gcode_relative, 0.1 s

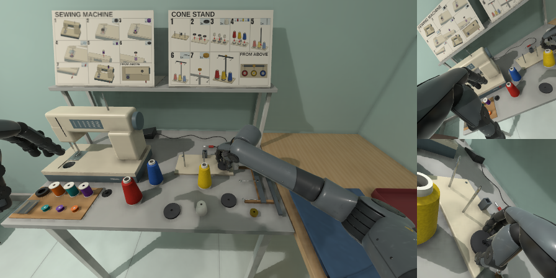R 671 -104 33, 0 0 -100, 91 42 -1, 45, tips 17 16 123, 26 78 124, 6 77 124, -14 43 57. L 360 299 319, 6 -4 -100, -100 -7 -5, 96, tips 17 13 122, 29 -106 123, 6 -107 125, -18 -107 121. Base. Head -3 34. Camera 139 -5 528, 83 -4 -56, -5 -100 0

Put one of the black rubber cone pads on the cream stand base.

T1 G91 G1 X-0.3 Y0.1 Z-0.5 A0.0 B0.0 C0.0 S29.9
